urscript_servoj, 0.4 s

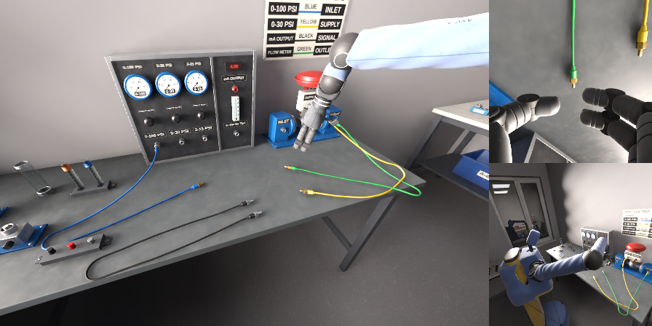R joints 126 45 -122 104 -65 24 -6, 792 -272 124, 10 20 -97, -90 43 -1, 26, tips 0 -25 158, 15 24 160, -15 24 160. Torso joints 555. Base. Head -3 36. Camera 143 -10 522, 81 -4 -59, -5 -100 0
servoj([2.2076, 0.7941, -2.1375, 1.8116, -1.1401, 0.4205, -0.1000])
rq_move(212)
set_thumb([0.000, -0.025, 0.158])
set_index([0.015, 0.024, 0.160])
set_middle([-0.015, 0.024, 0.160])
set_torso([0.555])
set_base([0.000, 0.000, 0.0000])
set_head([-0.0501, 0.6290])

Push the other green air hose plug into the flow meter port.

servoj([2.1517, 0.7970, -2.1395, 1.8254, -1.0984, 0.3914, -0.1741])
set_base([0.000, 0.000, 0.0005])
set_head([-0.0480, 0.6290])
